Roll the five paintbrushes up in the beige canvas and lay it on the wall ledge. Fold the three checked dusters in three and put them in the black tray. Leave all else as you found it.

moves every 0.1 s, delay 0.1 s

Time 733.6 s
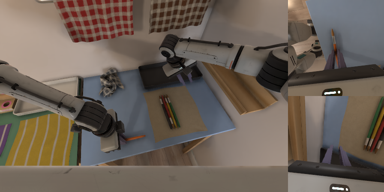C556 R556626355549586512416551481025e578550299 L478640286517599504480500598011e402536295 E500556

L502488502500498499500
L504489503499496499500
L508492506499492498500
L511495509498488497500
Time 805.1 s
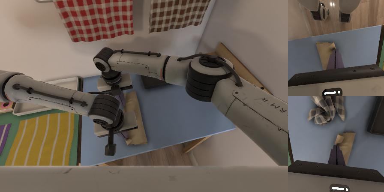C556 R474636329507600498598494521002e535554296 L479637290505600507402507479002e403551294 E500556

R498501500 L497501499
hold
R499500500 L499500499
Re498495501
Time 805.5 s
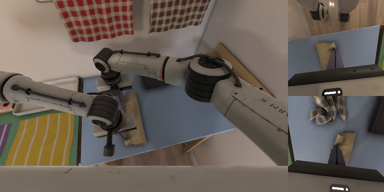C556 R473637329506600498598495521002e534554296 L478637290505600507402506479002e403551293 E500556

hold
hold
R500501500 L500501500
L500501500500500499500
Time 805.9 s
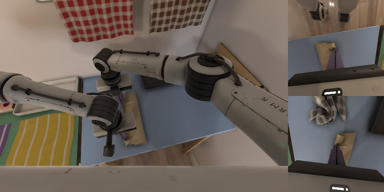C556 R473637329506600498598495521002e534553296 L478637290504600507402506479002e402551293 E500556

R500502500 L499502500500500498500
R499503500 L499503499500500498500
R499504500501500499500 L499504499501500497500
R499504500 L499504499501500497500
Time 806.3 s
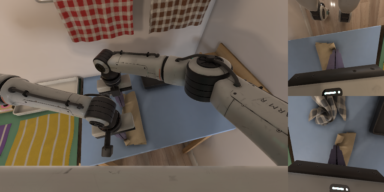C556 R473638329506600498598494521002e534554296 L478638290507599507403508479002e401551292 E500556

R499503500 L498504499501500497500
R500502500500500500510 L499503500500500497510
R500501501500500500507 L498502500500500498507
R500500501500500500513 L498501499500500499513
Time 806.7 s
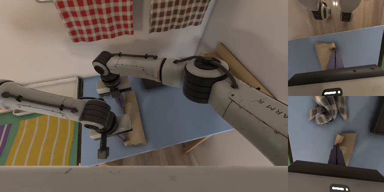C556 R473639328507600498598494521002e533554295 L477640290511599508403513479002e397553290 E500556

hold
R500500499500500500510 L499499500500500500515
R499499499 L498498500
R498497500500500500503 L497496500500500500514
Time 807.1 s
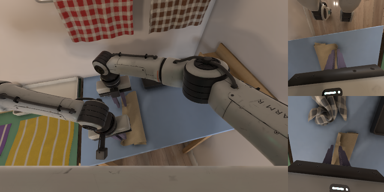C556 R472639329507600498598494521022e532554295 L476640289512599508403513479021e396553289 E500556

R497493500500500501500 L496494499
R497491499499500502500 L496492499500500500503
R498490499499500503500 L495490499
R498489499499500503505 L494488499500500500503
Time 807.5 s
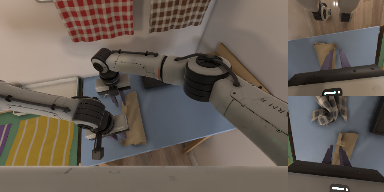C556 R471636328505600498598496521025e533553296 L475637289512599508403514479027e394551288 E500556

R498488499499500503500 L492488500
R500489499500500502507 L488488502500500501500
R504491498500500501500 L481487505500500503500
R507493498499500501507 L475486507500500503500e485482489
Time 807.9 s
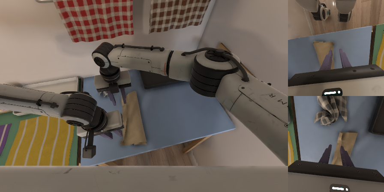C556 R471631328501600497598500521037e537551298 L470631289511599508403513479030e390547286 E500556

R509494498 L471485510499500504500
R510495497500500500506 L468486512499500505500
R511496495 L467487513500500505500
R512496494500500500508 L467488513500500504500
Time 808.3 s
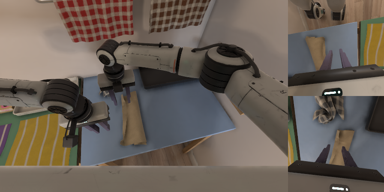C556 R475629327500600497598500521050e543550299 L457625294505600508402507479030e382540280 E500556

R512498493 L467490515500500503500
R513500491500500500507 L467493516500499503500
R513502488501500500500 L467496517
R513503486501500500508 L467497518500500502500
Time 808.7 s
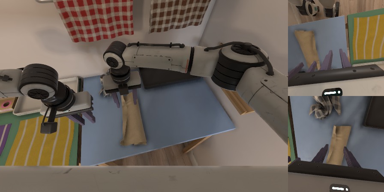C556 R481628323500600498598501521064e550550301 L442621301501600508402503479030e374536270 E500556

R513504486 L466497518
R514503487500501500507 L467497518501500502500e491494485
R513503488 L471498516
R510503489501500500500 L475498513
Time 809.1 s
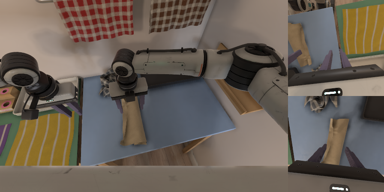C556 R486629317499600500598501520079e559551301 L428619309499600508402501479030e369534262 E500556

R507502492 L482499509500500501500
R505501496 L489499506
R502500498 L495500503
L498500501
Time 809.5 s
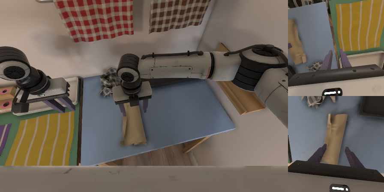C556 R489630314499600501598501520079e563551301 L421619313498600508402500479030e367534258 E500556

hold
hold
R500501500
R501503500500500500494
R501505500
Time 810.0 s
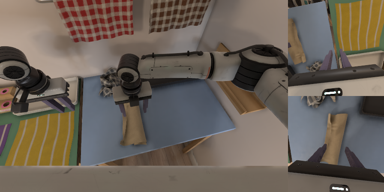C556 R489630314499600500598501520079e563551301 L420619313498600508402500479030e367534258 E500556

R501507500500501500488
R501508500e499500500
R502509500500501500494
R502509501
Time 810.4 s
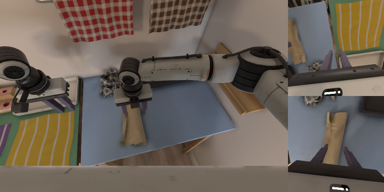C556 R490633314499600500598500519061e563552300 L421619313498600508402500479030e367534258 E500556

R501509500
R501508500500500499500
R501507500
R500506500
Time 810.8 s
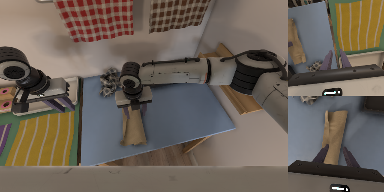C556 R490637314500600500598500519061e562554300 L421619313498600508402500479030e367534258 E500556

R500506500
R500506500
R500505500
R500505500
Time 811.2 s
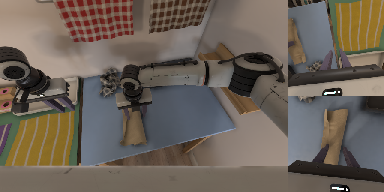C556 R490640314501600500598500519061e562555300 L421619313498600508402500479030e367534258 E500556

R500505500
R499505500
R499504500500500500506
R499503499
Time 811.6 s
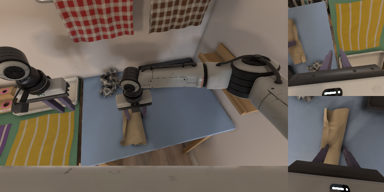C556 R490642314501600500598499519061e562557299 L421619313498600508402500479030e367534258 E500556

R498502499500500501511
R497501500
R497500500500501500517
R497500499
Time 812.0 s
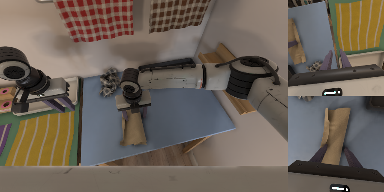C556 R489643314500600500598500519079e561557299 L421619313498600508402500479030e367534258 E500556

R497500499500500500506
R497500499
R497500499500500500505
R497500500
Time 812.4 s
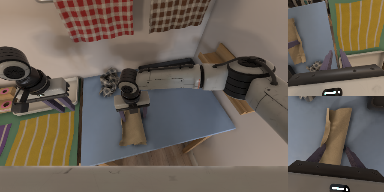C556 R488643313500600500598500518090e560557299 L421619313498600508402500479030e367534258 E500556

R497500500500500500506
R497500499
R497500499500500500505
R497500499
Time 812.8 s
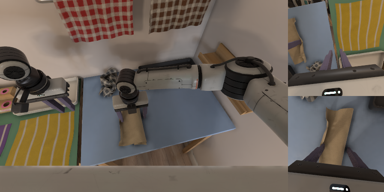C556 R487643313500600500598500518100e558558299 L421619313498600508402500479030e367534258 E500556

R497500499500500500506
R497500499
R497500499500500500506
R497499500
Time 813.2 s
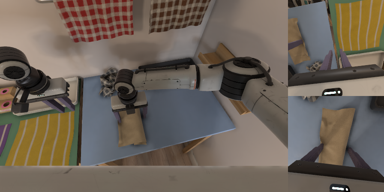C556 R485643313500600500598500518112e557558299 L421619313498600508402500479030e367534258 E500556

R498498500
R499496500
R499495499
R500495500
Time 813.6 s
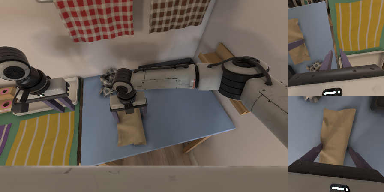C556 R484642312500600500598500518112e556557299 L421619313498600508402500479030e367534258 E500556

R500495501
R500496500
R500498500
hold
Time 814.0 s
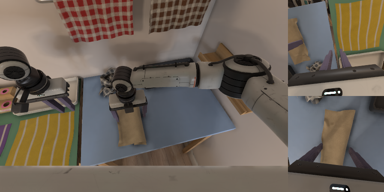C556 R484640312500600500598500518112e557556299 L421619313498600508402500479030e367534258 E500556

hold
hold
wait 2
R500499500
R501498500500500500496
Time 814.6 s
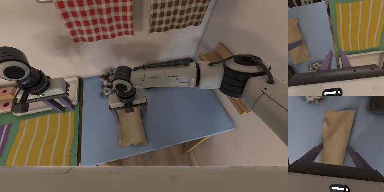C556 R484640313500600500598500518112e557556299 L421619313498600508402500479030e367534258 E500556

R501497500
R501497499500500500491
R502497500
R503497500500500500480
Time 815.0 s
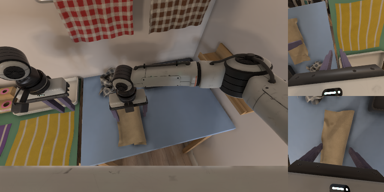C556 R485639312500600500598500518112e557556300 L421619313498600508402500479030e367534258 E500556

R504497501
R504498501500500500488
R505500501
R505501501500500500488
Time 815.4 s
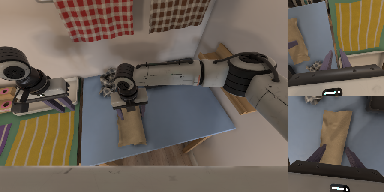C556 R486637313500600500598500518080e559555300 L421619313498600508402500479030e367534258 E500556

R505501501
R504502501
R503503501
R502504501
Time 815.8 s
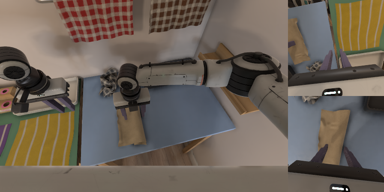C556 R488638313500600500598500518068e561555300 L421619313498600508402500479030e367534258 E500556

R501504501
R500504500
R500505499
R500505500
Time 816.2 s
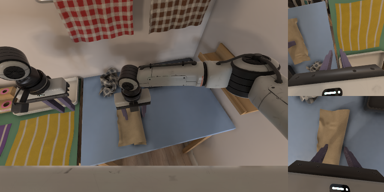C556 R489640313500600500598500518068e561556300 L421619313498600508402500479030e367534258 E500556

R500504500
R500504500
R500504500
R500503500
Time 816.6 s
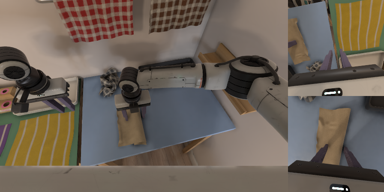C556 R489642313500600500598500518068e561557299 L421619313498600508402500479030e367534258 E500556

R500502500
R500502500
hold
hold
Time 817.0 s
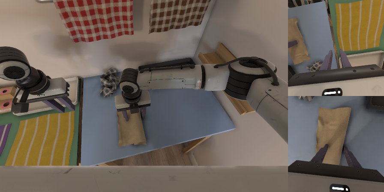C556 R489643313500600500598500518068e561558299 L421619313498600508402500479030e367534258 E500556

hold
R500500500500500500497
hold
hold
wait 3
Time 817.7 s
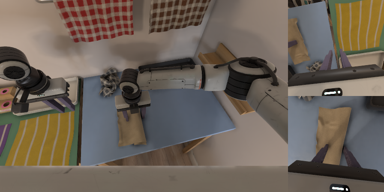C556 R489643313500600500598500518065e561558299 L421619313498600508402500479030e367534258 E500556

R500500500500500500497
hold
hold
hold
R501500500500500500497
